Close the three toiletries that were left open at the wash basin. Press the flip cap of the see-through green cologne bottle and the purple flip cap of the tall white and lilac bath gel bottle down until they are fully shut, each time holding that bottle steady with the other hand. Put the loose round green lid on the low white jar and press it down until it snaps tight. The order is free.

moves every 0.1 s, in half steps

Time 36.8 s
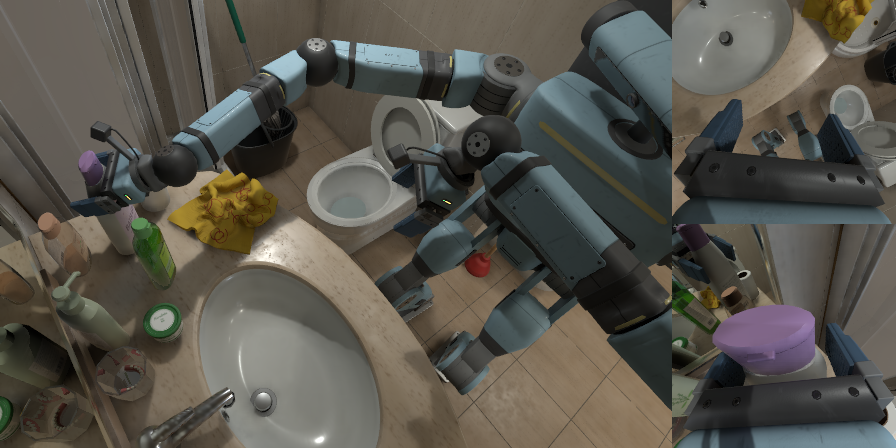C556 R399662366407534489488500599094e504638449 L543632348458591502505500600094e617598263

hold
hold
hold
R526496502
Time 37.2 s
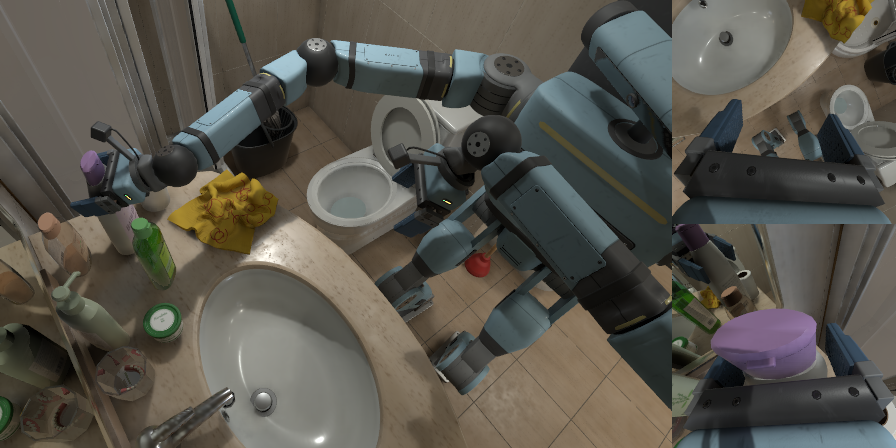C556 R399662366407534489488500599094e504638449 L543632348458591502505500600094e617598263

R556490505
R581482511
R595476514
R597470512
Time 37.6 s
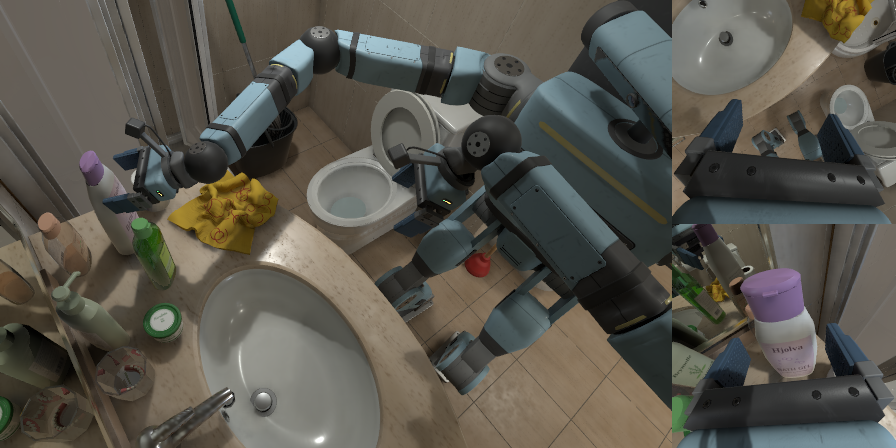C556 R416659368407534489488500599094e506637461 L543632348458591502505500600094e617598263

R591468511
R573474510
R552480506
R526490502
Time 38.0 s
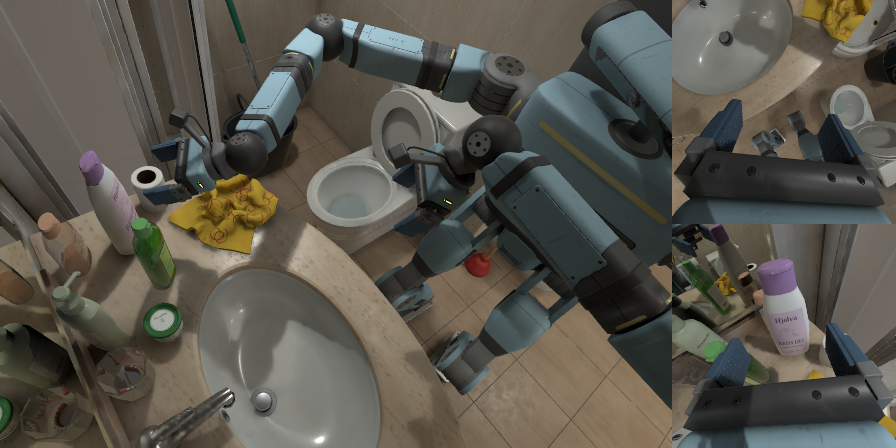C556 R432653369407534489488500599094e508635469 L543632348458591502505500600094e617598263

hold
hold
hold
hold
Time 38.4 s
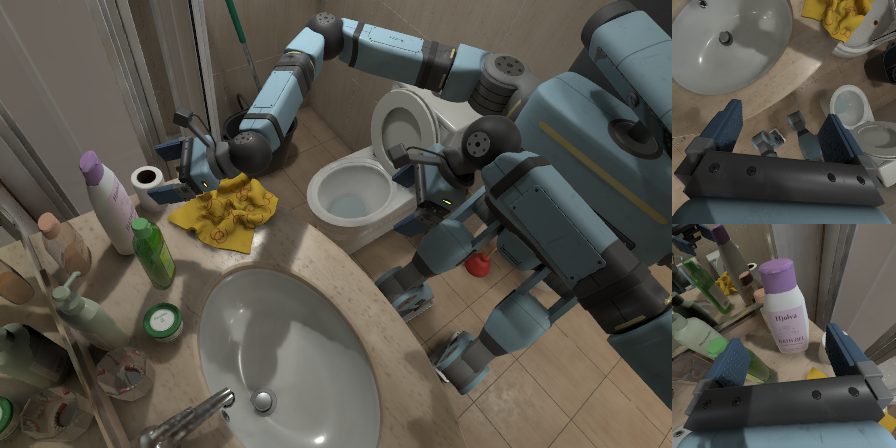C556 R433653370407534489488500599094e508635470 L543632348458591502505500600094e617598263

hold
R500500500
hold
hold
